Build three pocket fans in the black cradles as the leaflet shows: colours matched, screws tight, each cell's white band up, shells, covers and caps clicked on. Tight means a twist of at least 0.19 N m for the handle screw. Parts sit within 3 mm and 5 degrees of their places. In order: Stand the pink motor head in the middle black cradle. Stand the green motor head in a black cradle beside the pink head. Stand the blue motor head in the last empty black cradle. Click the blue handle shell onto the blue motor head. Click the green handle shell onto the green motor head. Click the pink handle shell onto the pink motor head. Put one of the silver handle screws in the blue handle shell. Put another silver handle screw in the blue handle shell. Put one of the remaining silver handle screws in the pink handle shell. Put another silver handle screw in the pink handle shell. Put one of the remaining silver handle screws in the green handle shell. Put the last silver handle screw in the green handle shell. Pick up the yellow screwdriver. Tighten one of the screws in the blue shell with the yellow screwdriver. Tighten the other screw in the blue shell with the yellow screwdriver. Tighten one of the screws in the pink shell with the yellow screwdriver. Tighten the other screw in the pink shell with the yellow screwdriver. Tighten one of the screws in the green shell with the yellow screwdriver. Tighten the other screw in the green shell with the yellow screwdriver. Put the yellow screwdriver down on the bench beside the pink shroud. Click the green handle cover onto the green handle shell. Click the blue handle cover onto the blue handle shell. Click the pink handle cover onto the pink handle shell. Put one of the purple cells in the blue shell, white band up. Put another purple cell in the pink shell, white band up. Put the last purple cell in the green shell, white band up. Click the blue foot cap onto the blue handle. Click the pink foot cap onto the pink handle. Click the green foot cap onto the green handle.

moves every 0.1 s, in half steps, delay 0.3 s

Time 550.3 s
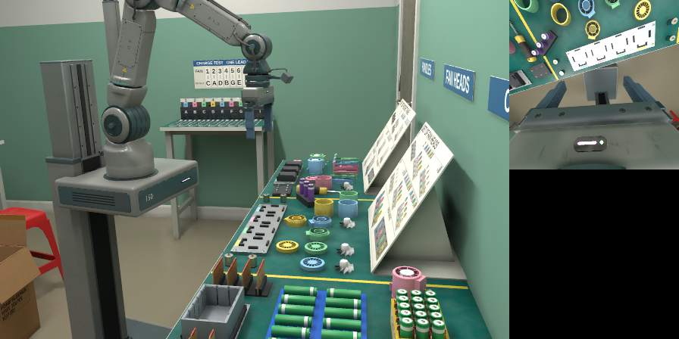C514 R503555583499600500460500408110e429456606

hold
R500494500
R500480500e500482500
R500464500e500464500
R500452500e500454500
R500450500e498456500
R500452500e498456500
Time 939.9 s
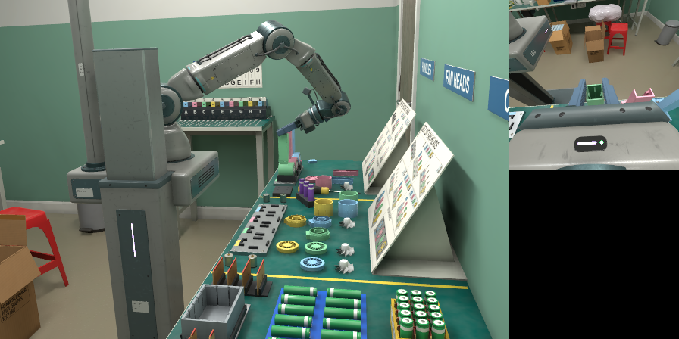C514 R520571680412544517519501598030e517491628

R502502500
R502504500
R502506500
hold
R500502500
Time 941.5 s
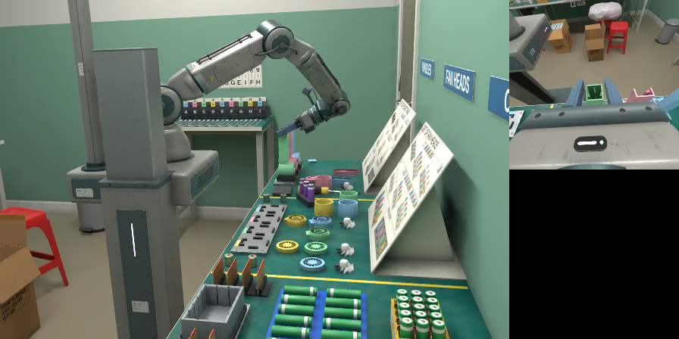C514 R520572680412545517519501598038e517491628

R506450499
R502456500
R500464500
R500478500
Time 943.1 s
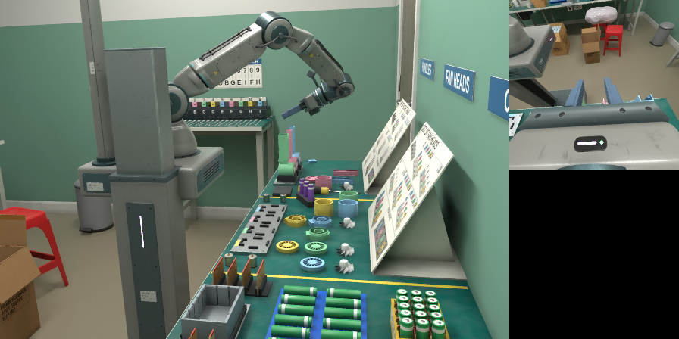C514 R526558699412545518520501598038e518484645

B524501502
hold
hold
hold
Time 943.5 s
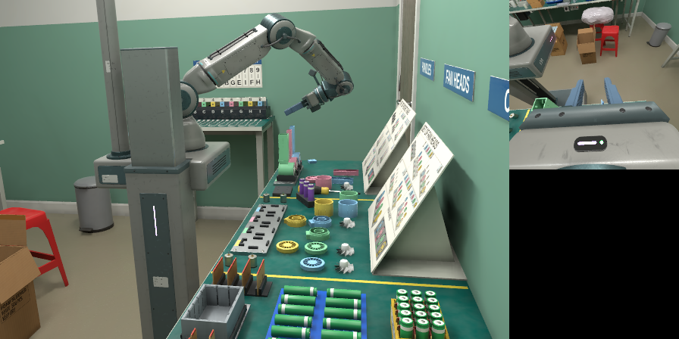C514 R529558717412545517519501598038e521484663

hold
hold
hold
hold
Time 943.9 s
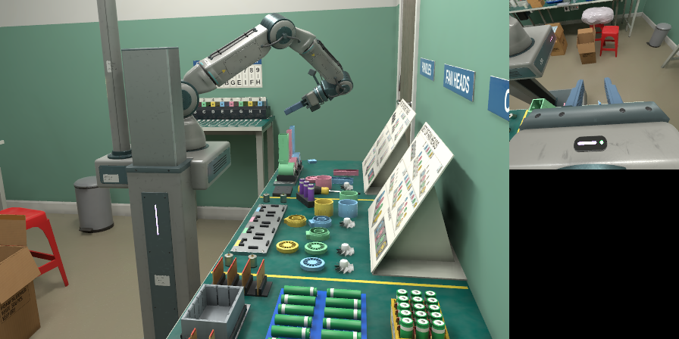C514 R529558717412545517519501598038e521484663

hold
hold
R511494478497500492504 B500500500
R524490456496500484500
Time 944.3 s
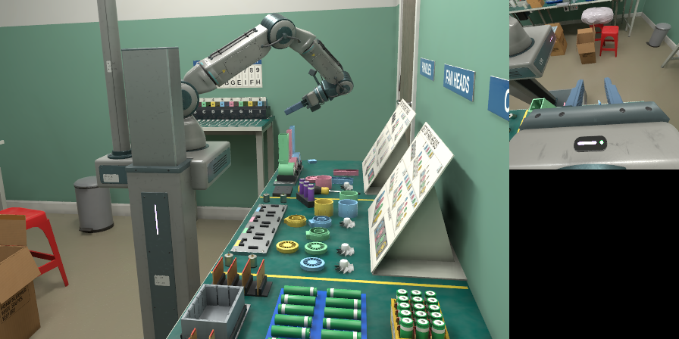C514 R529558716412545517520501598038e521484662

R537494434492500473500
R543504421488502461500
R549512416485502454500
R549520418485502448500
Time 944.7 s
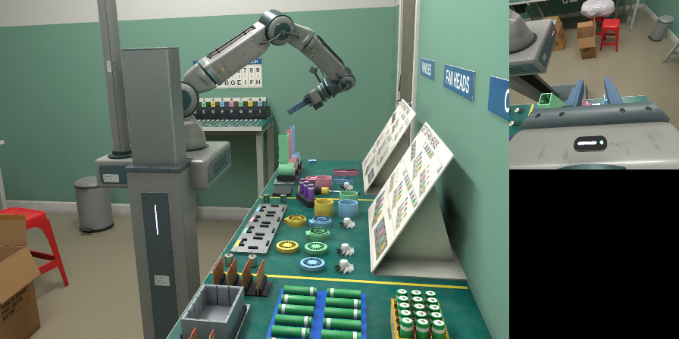C514 R534557709418554516520501598042e518479659

R546540429484502446500
R540560442484502444500
R536576453484502444500
R531582461486504441500
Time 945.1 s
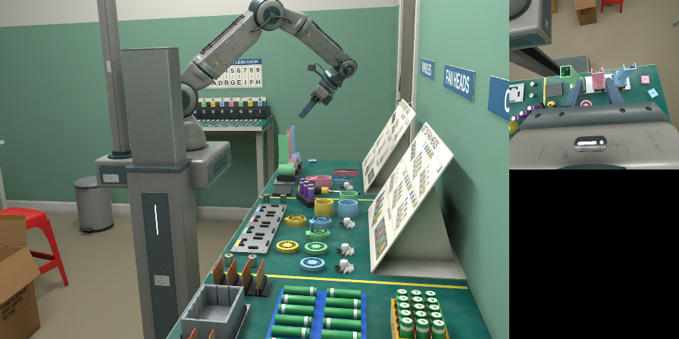C514 R544562692442581510523504597042e510468654

R528586468486504443500
R526586472486504443500
R527586476486504447500
R525586476489502451500
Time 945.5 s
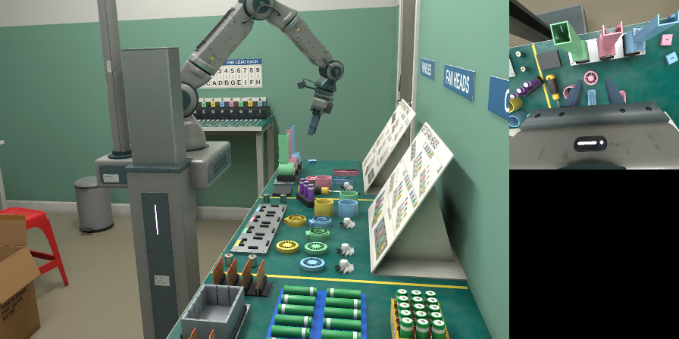C514 R550579683479598502526504596042e503462656

R521580479492502461500
R516572484494502471500
R512564486495502482500
R511554490
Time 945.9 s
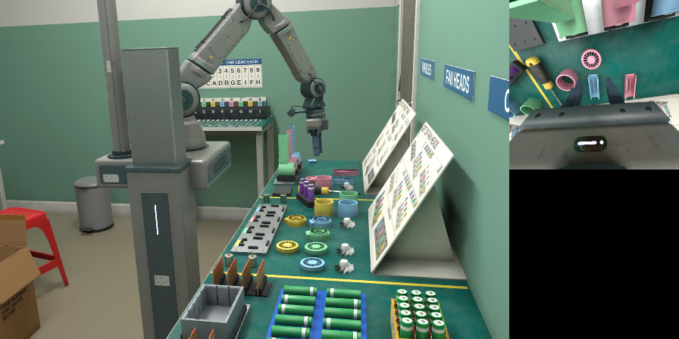C514 R556596678513599494529502596042e503464666

R507532495
R502512500500500498500
hold
R498500500
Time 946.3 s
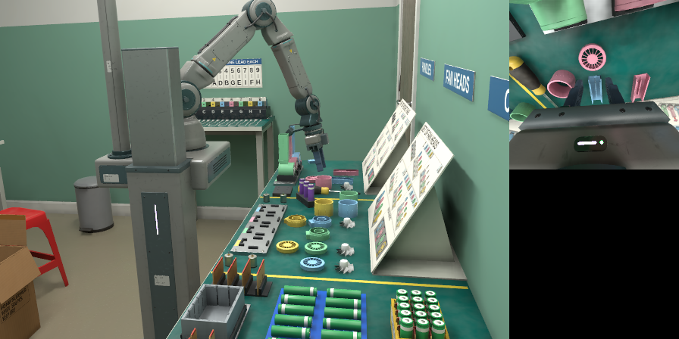C514 R558607676520598492530501595042e507471673

R502504498
R504522497
R506540499
R508546499
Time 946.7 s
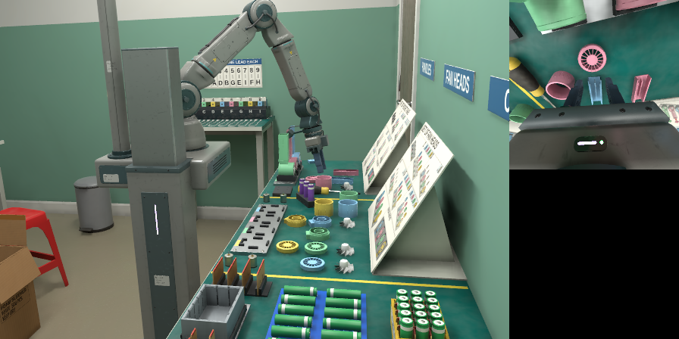C514 R558607676521597493530501595042e507471674

R508536499
R504520497
hold
hold
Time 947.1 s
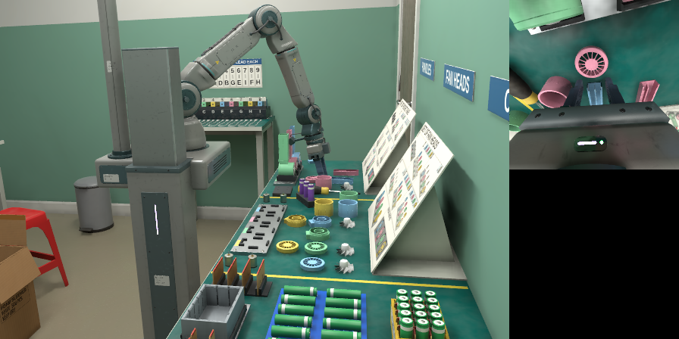C514 R559615676521598492530501595042e511477676

hold
R500500500500500500460
R500500500500500500460
R500500500500500500460
hold
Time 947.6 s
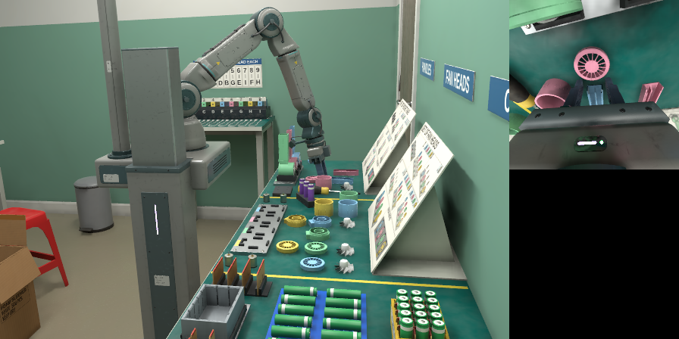C514 R560616675521598492530501595041e512478676

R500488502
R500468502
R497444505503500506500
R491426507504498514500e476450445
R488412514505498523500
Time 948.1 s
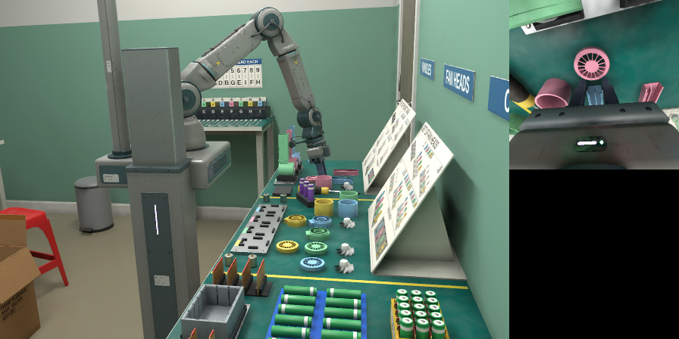C514 R560614676521598492530501595030e511476675

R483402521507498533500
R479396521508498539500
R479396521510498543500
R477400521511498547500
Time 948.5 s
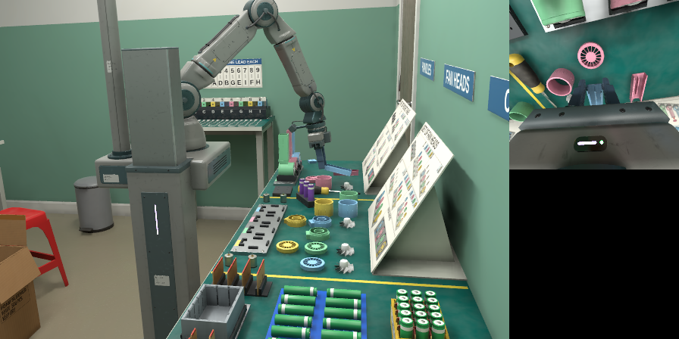C514 R558599678510599495529502596031e506466662

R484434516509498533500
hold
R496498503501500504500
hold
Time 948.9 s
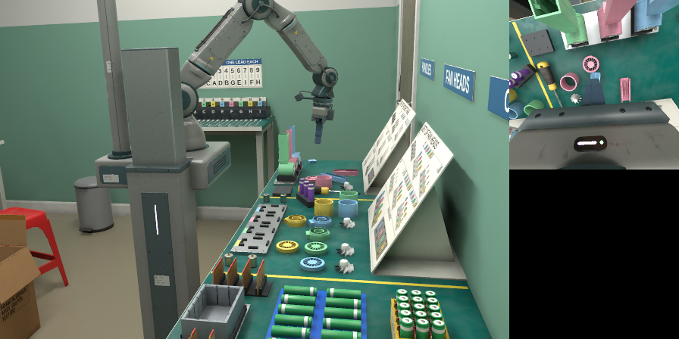C514 R554578682480598501527504596000e504463653

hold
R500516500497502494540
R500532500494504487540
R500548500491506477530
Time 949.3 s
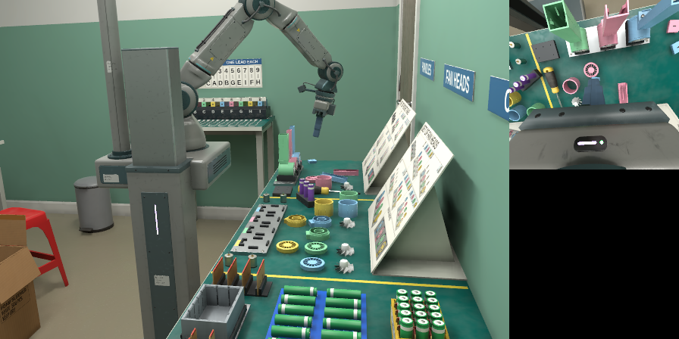C514 R553576682477597502527504596000e505463653

R502556498490508471500
R504558497489510467500
R504556497489510467500
R502554500492508471500
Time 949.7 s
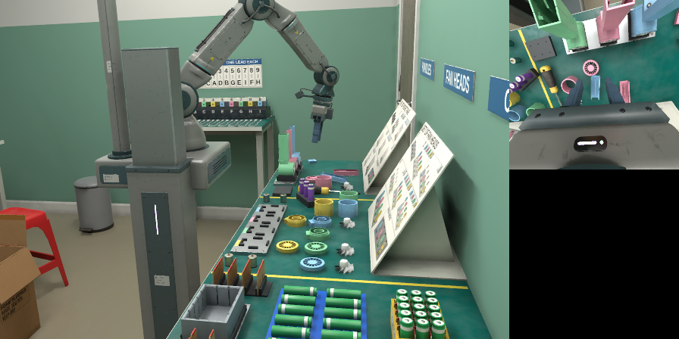C514 R553584682489599498530505595042e504463658

R502554500495506477500
R504552497496504484500
R506546497
R504528497
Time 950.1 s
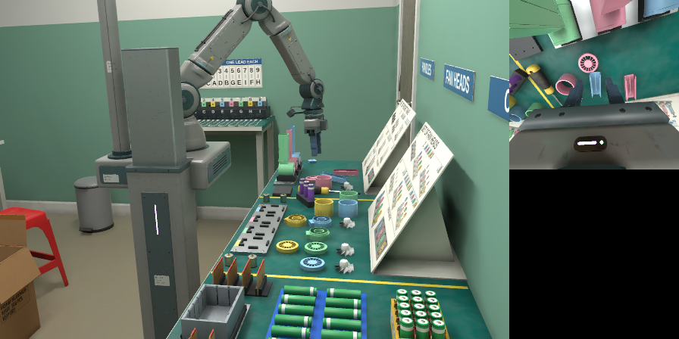C514 R554596682510599492537504593042e503465669

hold
hold
hold
R502520498
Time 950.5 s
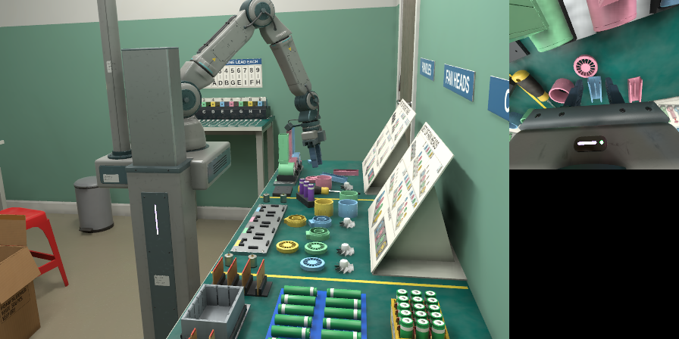C514 R555604681514599490539504592042e505469674

R505538495502500500500
R506544497
R506534497
R502520498
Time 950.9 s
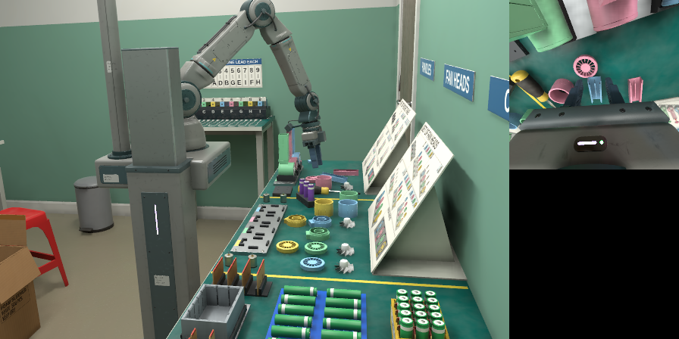C514 R555606681514598490539503592042e507472674

hold
hold
hold
R500500500500500500460
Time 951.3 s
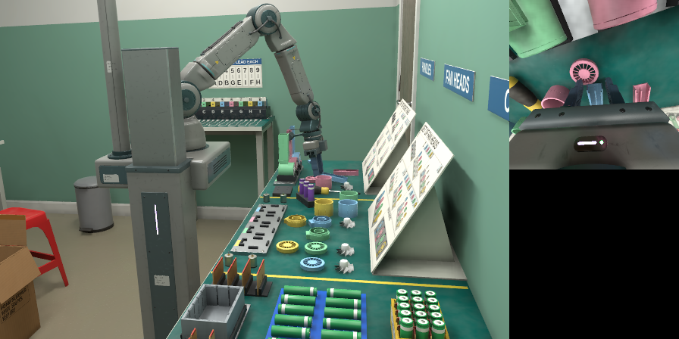C514 R556612681514599491539503592042e510475675

R500500500500500500460
R500500500500500500460
R500500500500500500490
R500496500500500500490
R498478500500500500490
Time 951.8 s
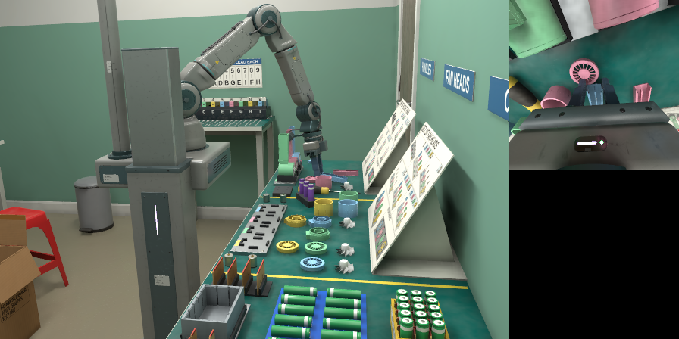C514 R556612681514599491539503592030e510475675

R498456502500500502500
R495436507501500508500
R491424511504498516500
R488418512505496523500
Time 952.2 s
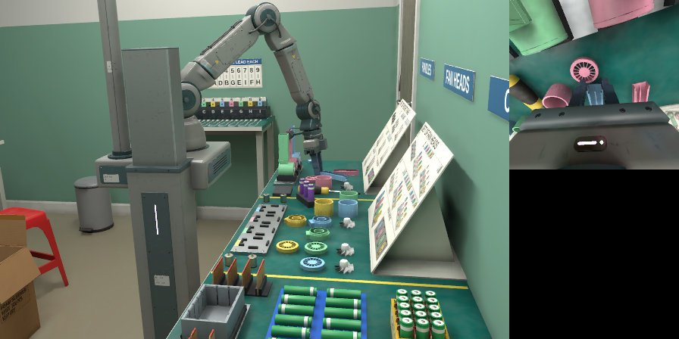C514 R555608681514599491539503592030e508472673

R486418514506496529500e486472447
R484420516506496531500
R484422518509496533500
R484424514509498535500
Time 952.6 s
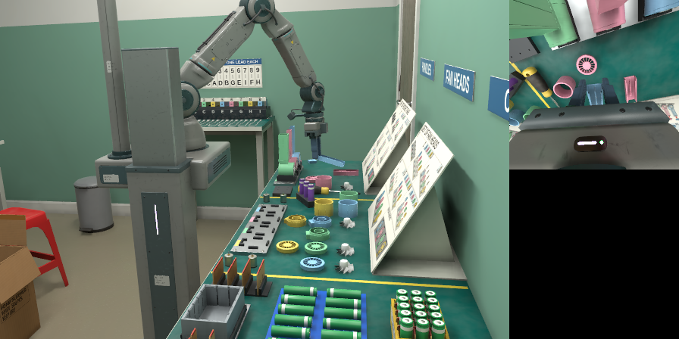C514 R553591683500600494536506593030e504464662

R486426514509498535500
R484426516509496535500
R484428516509496535500
R484428514511496537500
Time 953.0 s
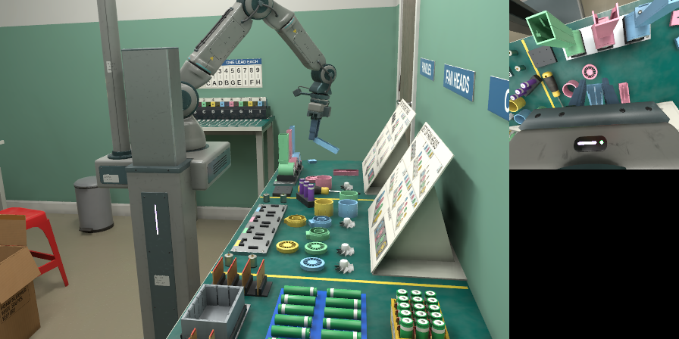C514 R550575686477597500533508594030e503462656

R486430514511496537500
R484430516511496537500
R482428519511498535500
R481428523511498535500
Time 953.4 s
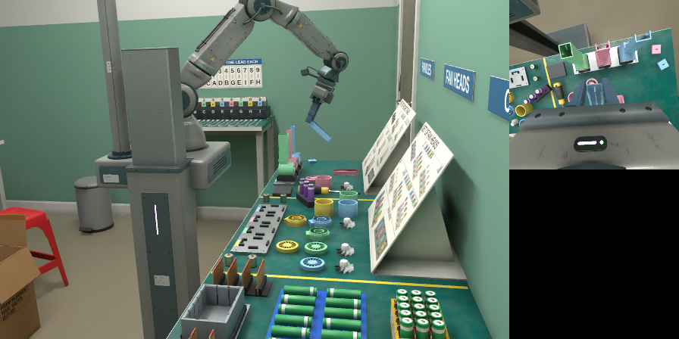C514 R547560689453588505528509596030e506464653

R479430525511498537500
R476436534511496537500
R472444542513498537500
R465462555513498535500
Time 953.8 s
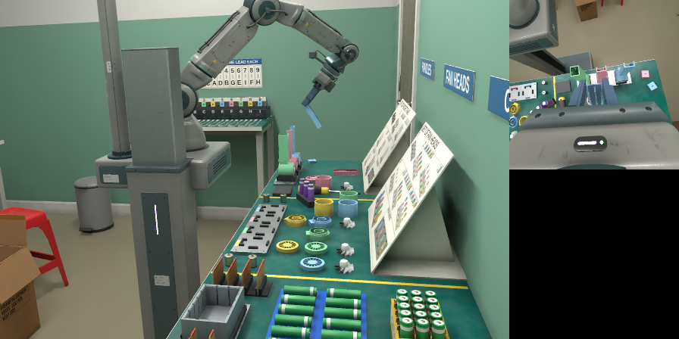C514 R543545694433574511524508597030e509468652

R461482564513498533500
R459500568511498533500
R459514568510500531500
R461530566510502529500
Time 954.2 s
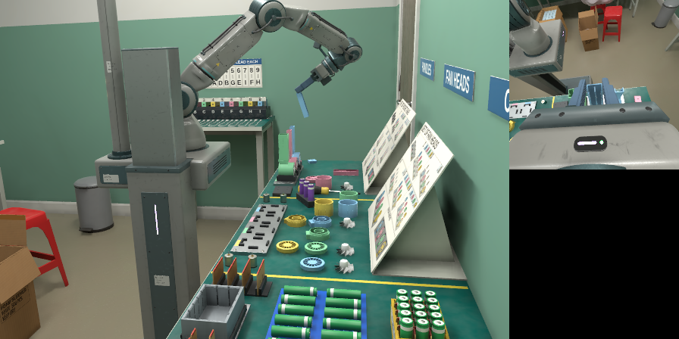C514 R536537705417554515520504598030e514473655

R464542562510502525500
R476558546508500517500
R488566528505500509500
R495564511
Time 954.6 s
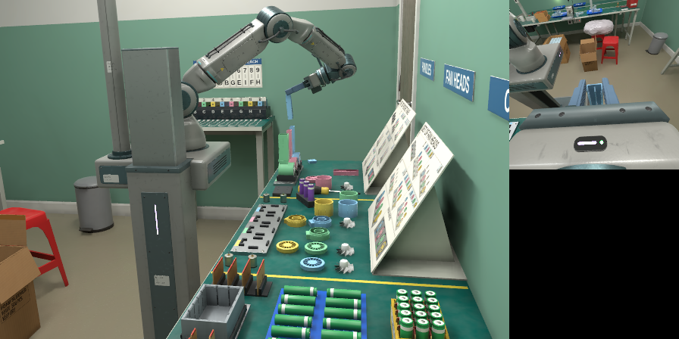C514 R528542718408535518520502598030e520482660

R500554502
R502532500
hold
hold
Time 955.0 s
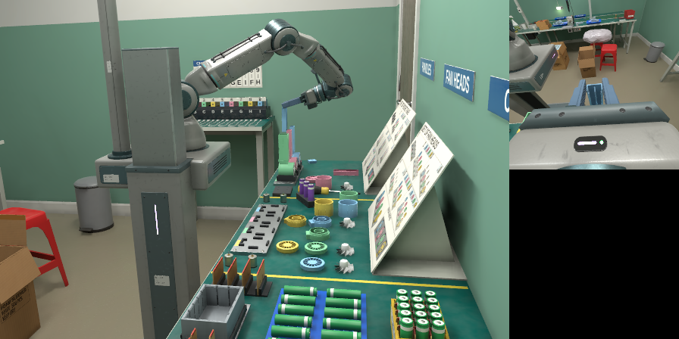C514 R527555722406530519520500598030e524490663

hold
R506516499
R514532498
R516542498498502500500
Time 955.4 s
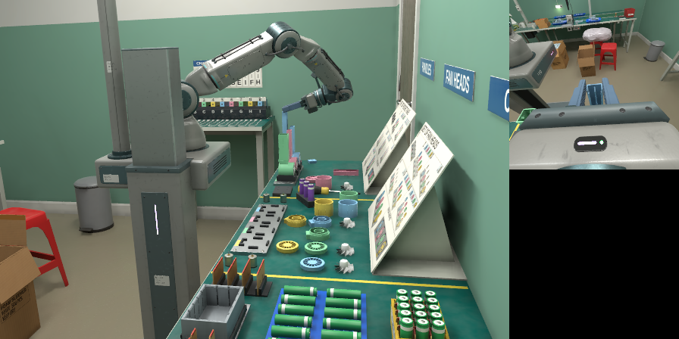C514 R527556722407531519520500598030e525491663

R512540498
R506538499
R502536502
R500532502
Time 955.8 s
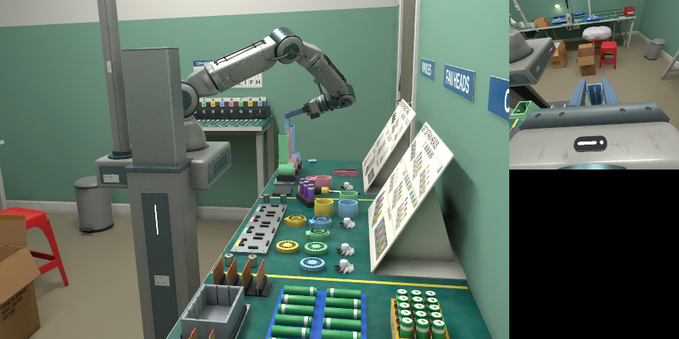C514 R530564721407531519521501598030e527497664

R500526500
R500520500
R500516500
hold
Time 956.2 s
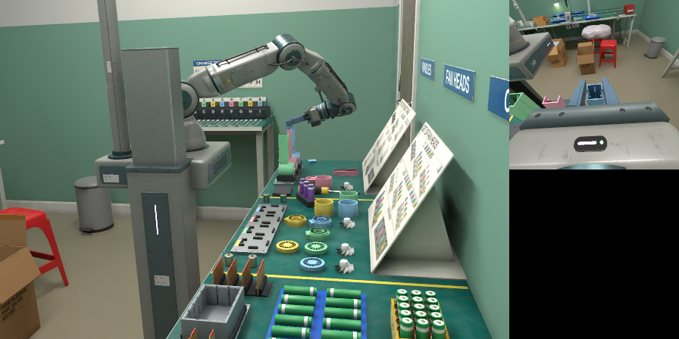C514 R530570722407531519520501598030e529502665

R502512500498502498500
R502508500
R502502500
R502496500
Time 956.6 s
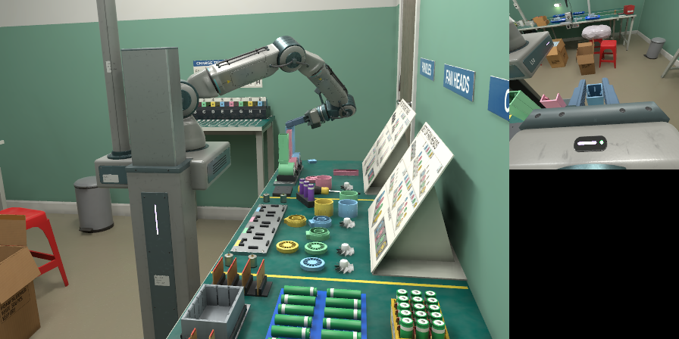C514 R530571722407530519521501598030e529503665

R502492498
hold
hold
R500498500
hold
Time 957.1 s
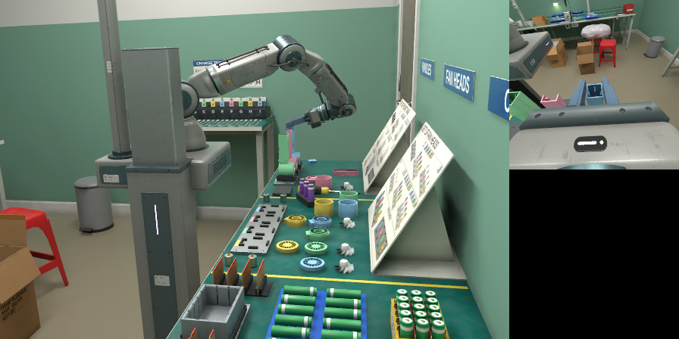C514 R530570722407531520521501598030e529501664

hold
R500502500
R500506500
R500506500
R500504500
hold
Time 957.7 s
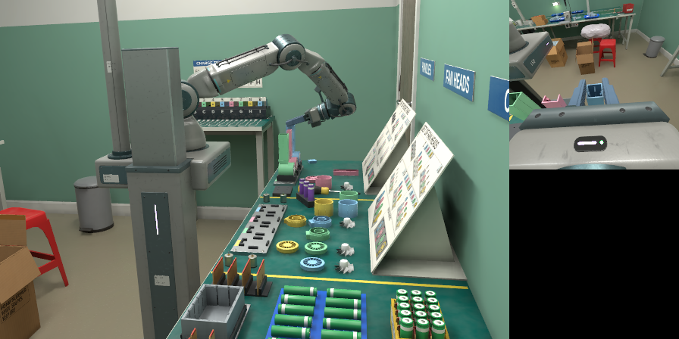C514 R530570722407531520521501598030e529502664

hold
R500500498500500500510
R500500498500500500508
hold
hold
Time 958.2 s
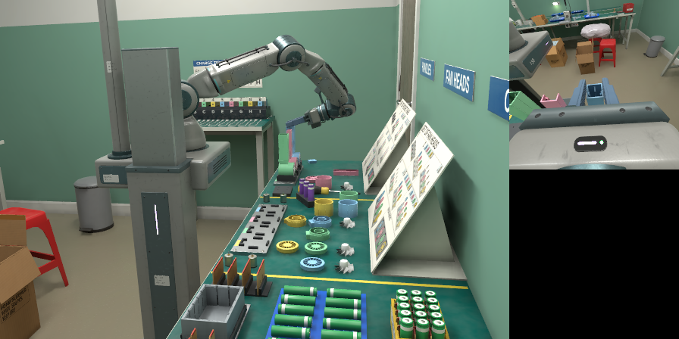C514 R530571722407531520521501598031e529502664

hold
hold
hold
R510482497500500500504
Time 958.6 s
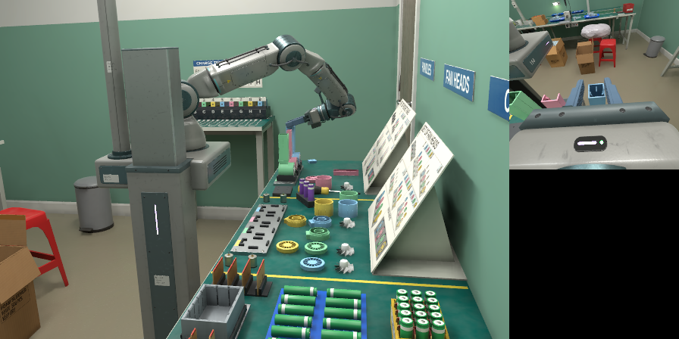C514 R530571721407531520521501598038e529502664

R519466493499500496500
R534470483495500482500
R545486473494500471500
R548500469493500465500
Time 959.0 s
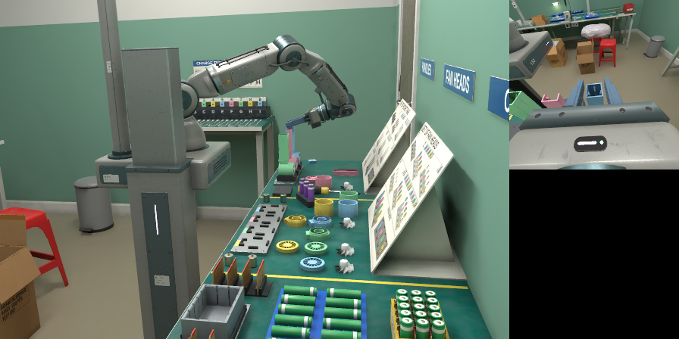C514 R531569721407531520521502598042e528500664

R546508471493500463500
R543510474492500461500
R543510476492500459500
R539516476490500461500
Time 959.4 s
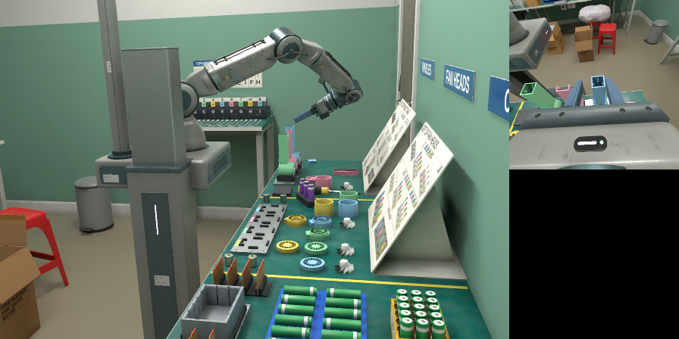C514 R540566716416551518522501598042e525493662

R535524479490498461500
R530532484492498461500
R526534486492500461500
R524536486492500461500e470462514
